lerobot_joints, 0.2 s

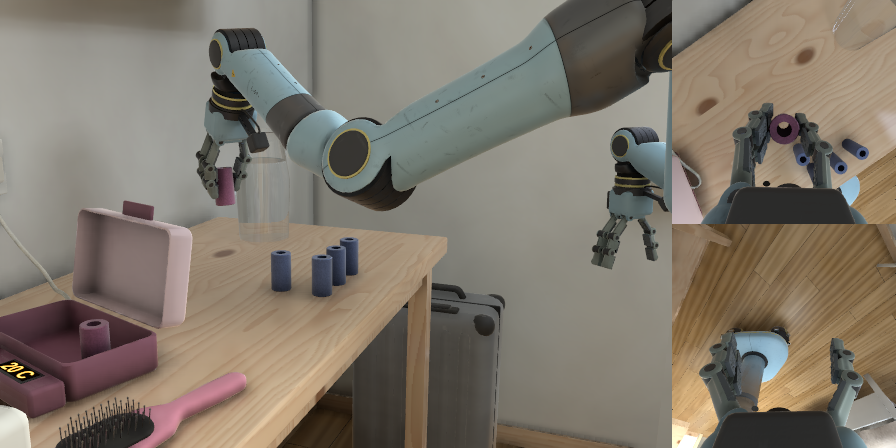R joints 29 0 87 0 -115 0, 507 -241 -29, -5 1 -100, 0 -100 -1, 104. L joints 51 35 70 30 -95 -3, 636 523 156, 41 3 -91, 14 -99 3, 29. Torso joints 383. Camera -474 803 351, 89 -39 -22, -40 -92 0
{"right_j1.pos": 29.4, "right_j2.pos": 0.1, "right_j3.pos": 86.8, "right_j4.pos": 0.5, "right_j5.pos": -115.0, "right_j6.pos": 0.1, "right_grip.pos": 100, "left_j1.pos": 50.6, "left_j2.pos": 34.9, "left_j3.pos": 70.0, "left_j4.pos": 30.4, "left_j5.pos": -95.5, "left_j6.pos": -3.4, "left_grip.pos": 28, "t1.pos": 383.1}

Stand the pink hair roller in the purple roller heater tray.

{"right_j1.pos": 29.4, "right_j2.pos": 0.1, "right_j3.pos": 86.8, "right_j4.pos": 0.4, "right_j5.pos": -115.0, "right_j6.pos": 0.1, "right_grip.pos": 100, "left_j1.pos": 49.2, "left_j2.pos": 42.3, "left_j3.pos": 70.9, "left_j4.pos": 38.2, "left_j5.pos": -97.1, "left_j6.pos": -4.8, "left_grip.pos": 0, "t1.pos": 383.2}
